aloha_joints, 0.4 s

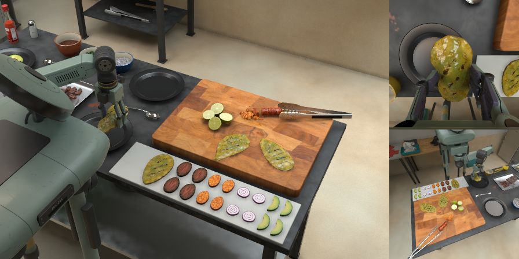R joints -82 107 57 124 56 105 -52, 537 78 107, 0 0 -100, 0 -100 0, 65. Torso joints 534. Base. Camera -512 -810 1228, 67 36 -66, 48 -88 1
[-1.425, 1.870, 0.992, 2.164, 0.982, 1.841, -0.913, 0.54, 0.534, 0.000, 0.000, 0.000]

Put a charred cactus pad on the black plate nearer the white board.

[-1.521, 1.856, 1.062, 2.181, 1.037, 1.793, -0.798, 0.54, 0.534, 0.000, 0.000, 0.000]
